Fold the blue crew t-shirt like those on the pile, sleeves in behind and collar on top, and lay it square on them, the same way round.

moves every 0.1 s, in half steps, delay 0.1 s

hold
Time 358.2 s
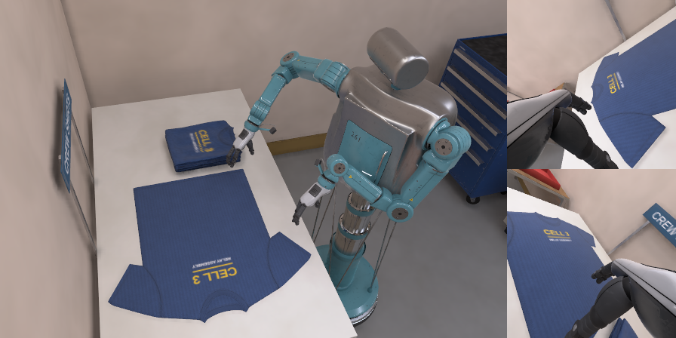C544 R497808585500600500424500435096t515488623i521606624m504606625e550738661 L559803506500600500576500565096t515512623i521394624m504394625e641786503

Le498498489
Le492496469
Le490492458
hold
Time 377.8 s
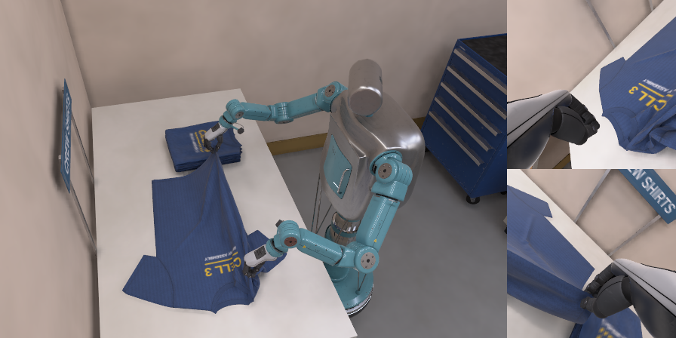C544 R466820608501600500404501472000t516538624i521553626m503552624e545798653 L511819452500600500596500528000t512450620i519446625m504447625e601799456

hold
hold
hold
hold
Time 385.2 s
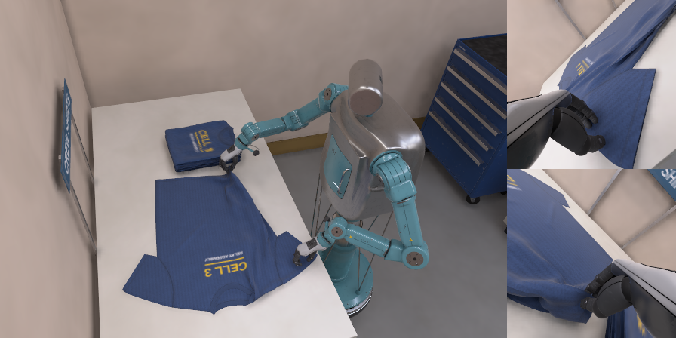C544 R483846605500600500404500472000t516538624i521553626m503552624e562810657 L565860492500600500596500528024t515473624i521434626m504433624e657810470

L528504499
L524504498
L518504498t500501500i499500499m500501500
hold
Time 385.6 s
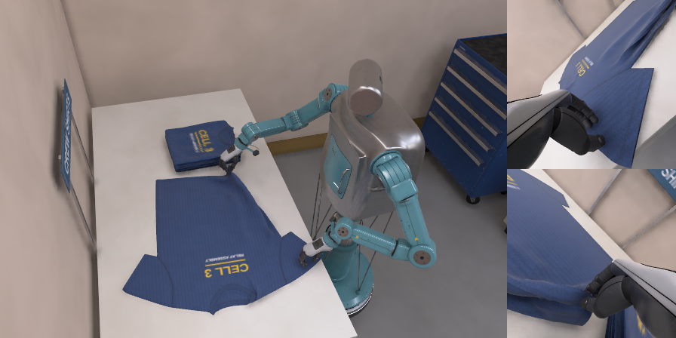C544 R483846605500600500404500472000t516538624i521553626m503552624e562810657 L570860492500600500596500528024t515472624i521433626m504433625e661807469

L504504499
Li500501500
Lm500502500
Lt500501500i501501500
hold
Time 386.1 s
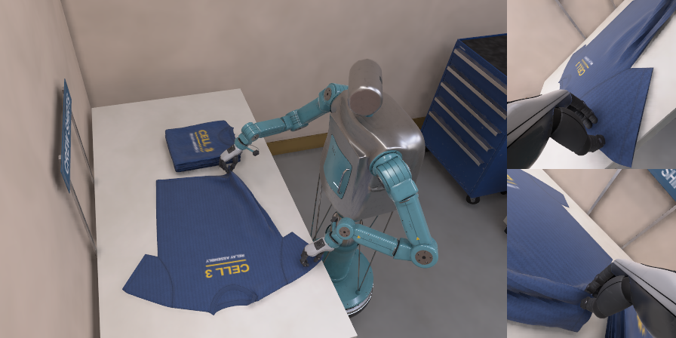C544 R483846605500600500404500472000t516538624i521553626m503552624e562810657 L570860492500600500596500528024t515473625i521434625m504434625e661807469

hold
Lt500501501
Li500501501
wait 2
L498492499t500505500i500497500m500498500
L497482497t500512500i500490500m499491500
L488476492t500515499i500484499m500485499
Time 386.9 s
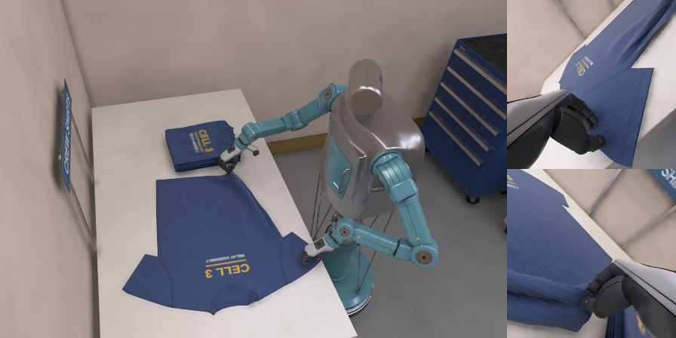C544 R483846605500600500404500472000t516538624i521553626m503552624e562810657 L570859492500600500596500528027t515475625i521433626m504433625e661807469

L479476486t500516500i500483500m500483500
L469482480500502500500t500516500i500483500m500482500
L458488474t500515500i500485500m500484500
L451494470500504500500
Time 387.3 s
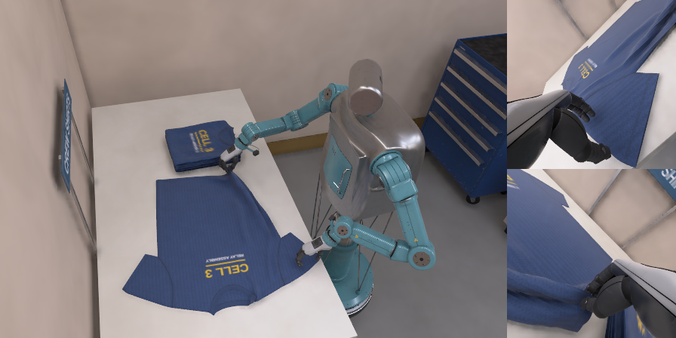C544 R483846605500600500404500472000t516538624i521553626m503552624e562810657 L565854489500600500596500527069t515495625i521411626m504411625e655808465

L448498467
L446500466500504500500
L446498468
L446498468500504500500
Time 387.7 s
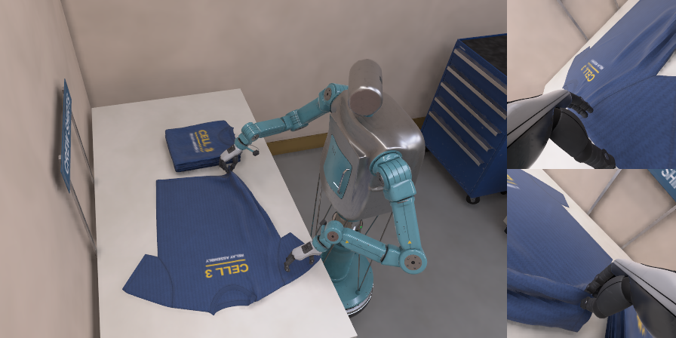C544 R483846605500600500404500472000t516538624i521553626m503552624e562810657 L554854482501600500597499525083t515502625i521404626m504404625e645809462

L446500468
L446500466500502500500
L446500466500504500500
L446498466
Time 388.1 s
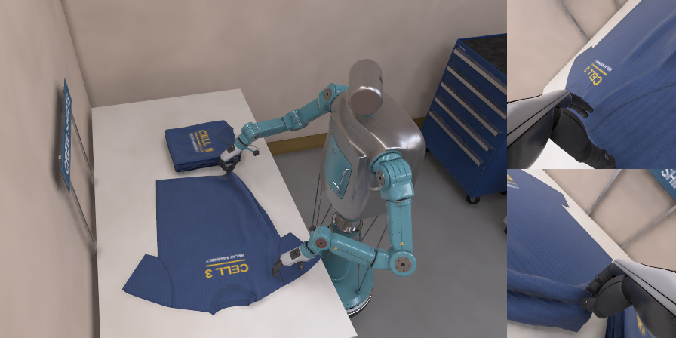C544 R483846605500600500404500472000t516538624i521553626m503552624e562810657 L543854475501600500597499523083t515503625i521404626m504404625e635809460

L446500468499504502500
L449502469
L453506471499502502500
L460512475
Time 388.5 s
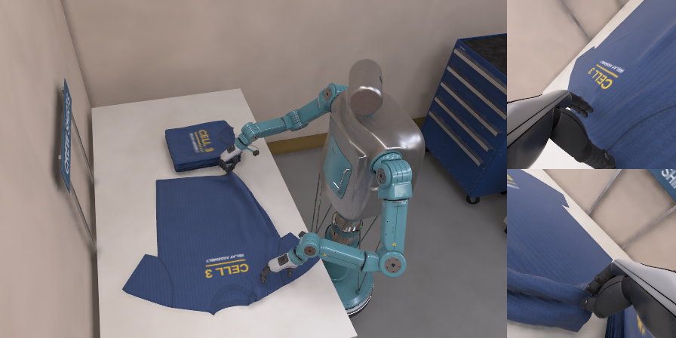C544 R483846605500600500404500472000t516538624i521553626m503552624e562810657 L532854468501600500598499520083t515503625i521404626m504404625e626809459

L467518480
L479522488
L488524492500500500500
L495516496
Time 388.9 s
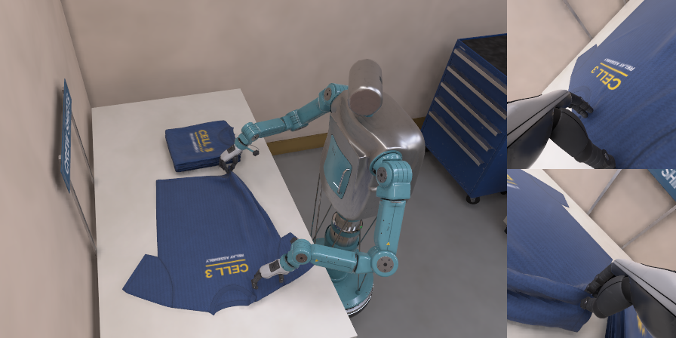C544 R483846605500600500404500472000t516538624i521553626m503552624e562810657 L526858465501600500598499520083t515503625i521404626m504404625e621810460

hold
hold
hold
L500502500
L500504500
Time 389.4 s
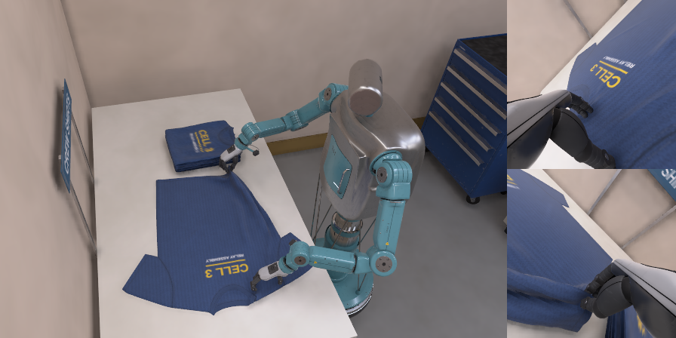C544 R483846605500600500404500472000t516538624i521553626m503552624e562810657 L525860464501600500598499520083t515503625i521404626m504404625e621810461

L500508500
L502508501
L502508501
Lm500499501
